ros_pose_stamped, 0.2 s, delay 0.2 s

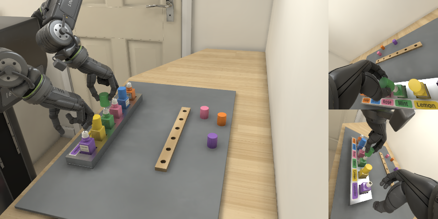R 419 -192 136, -1 0 -100, 71 71 0, 40, tips 13 13 104, 20 65 106, 6 66 105, -8 34 56, -18 33 50. L 419 -31 133, -1 0 -100, -87 -50 0, 19, tips 12 -23 104, 20 -55 105, 4 -55 105, -9 -36 47, -18 -35 43. Base. Camera 786 -661 499, -25 83 -51, 96 27 -3
right_pose: {position: {x: 0.4193, y: -0.1924, z: 0.1356}, orientation: {x: -0.383, y: -0.924, z: 0.001, w: 0.004}}
right_gripper: {position: 0.0399}
right_thumb: {thumb_x: 0.0125, thumb_y: 0.0131, thumb_z: 0.1045}
right_index: {index_x: 0.0203, index_y: 0.0654, index_z: 0.1056}
right_middle: {middle_x: 0.0056, middle_y: 0.0658, middle_z: 0.1053}
right_ring: {ring_x: -0.0083, ring_y: 0.0335, ring_z: 0.0556}
right_little: {little_x: -0.0176, little_y: 0.0325, little_z: 0.0501}
left_pose: {position: {x: 0.4195, y: -0.0314, z: 0.1335}, orientation: {x: 0.866, y: -0.501, z: -0.003, w: 0.001}}
left_gripper: {position: 0.0192}
left_thumb: {thumb_x: 0.0124, thumb_y: -0.0233, thumb_z: 0.1040}
left_index: {index_x: 0.0196, index_y: -0.0551, index_z: 0.1049}
left_middle: {middle_x: 0.0043, middle_y: -0.0551, middle_z: 0.1050}
left_ring: {ring_x: -0.0088, ring_y: -0.0358, ring_z: 0.0471}
left_little: {little_x: -0.0183, little_y: -0.0348, little_z: 0.0430}
base: {forward: 0.0000, left: 0.0000, turn_left: 0.000}

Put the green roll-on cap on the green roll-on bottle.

right_pose: {position: {x: 0.4196, y: -0.1928, z: 0.1358}, orientation: {x: -0.383, y: -0.924, z: 0.002, w: 0.000}}
right_gripper: {position: 0.0401}
right_thumb: {thumb_x: 0.0126, thumb_y: 0.0130, thumb_z: 0.1045}
right_index: {index_x: 0.0203, index_y: 0.0656, index_z: 0.1056}
right_middle: {middle_x: 0.0056, middle_y: 0.0659, middle_z: 0.1053}
right_ring: {ring_x: -0.0083, ring_y: 0.0334, ring_z: 0.0556}
right_little: {little_x: -0.0173, little_y: 0.0326, little_z: 0.0501}
left_pose: {position: {x: 0.4184, y: -0.0308, z: 0.1074}, orientation: {x: 0.866, y: -0.500, z: 0.001, w: -0.003}}
left_gripper: {position: 0.0044}
left_thumb: {thumb_x: 0.0138, thumb_y: -0.0453, thumb_z: 0.0960}
left_index: {index_x: 0.0180, index_y: -0.0432, index_z: 0.1012}
left_middle: {middle_x: 0.0043, middle_y: -0.0434, middle_z: 0.1002}
left_ring: {ring_x: -0.0090, ring_y: -0.0360, ring_z: 0.0467}
left_little: {little_x: -0.0180, little_y: -0.0347, little_z: 0.0430}
